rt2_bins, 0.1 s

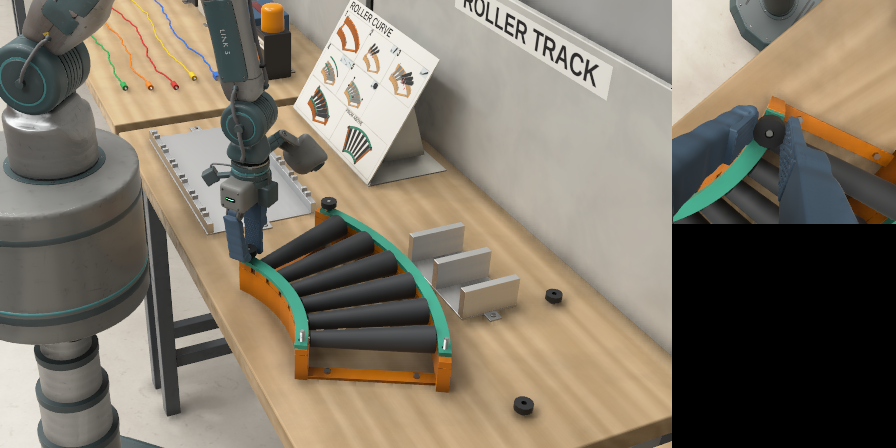R 245 -291 934, 0 1 -100, 94 35 1, 26. Base. Camera -552 -1433 1838, 56 64 -52, 77 -64 3

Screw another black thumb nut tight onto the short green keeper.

0 128 125 128 129 128 82 253 128 128 128
